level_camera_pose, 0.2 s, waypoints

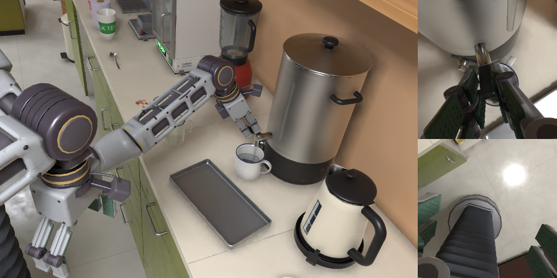R -160 530 376, 0 100 0, -37 0 -93, 112. L 170 699 900, 50 85 17, 32 0 -95, 18. Camera 873, 5 64 77, 100 -8 0
R460633344500600500463500407112 L543675475550585517532500405018

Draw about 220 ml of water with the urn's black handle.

L542676475548586516532500405012
